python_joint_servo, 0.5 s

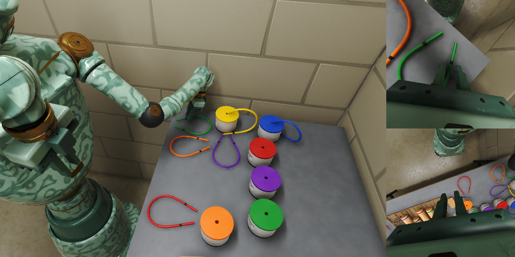R joints 133 38 -92 115 -89 111 -143, 344 -115 398, 0 9 -100, -10 99 9, 18. L joints 59 -6 78 87 63 138 87, 357 474 18, -23 -19 -95, -62 79 -1, 23. Torso joints 365. Camera 677 -288 805, -25 64 -73, 93 37 0
right.servo_j([2.327, 0.658, -1.602, 2.005, -1.551, 1.941, -2.500])
right.gripper.move(0.018)
left.servo_j([1.034, -0.098, 1.366, 1.514, 1.104, 2.413, 1.526])
left.gripper.move(0.023)
torso.move(0.365)

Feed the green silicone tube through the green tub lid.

left.servo_j([1.020, -0.097, 1.357, 1.507, 1.126, 2.408, 1.542])
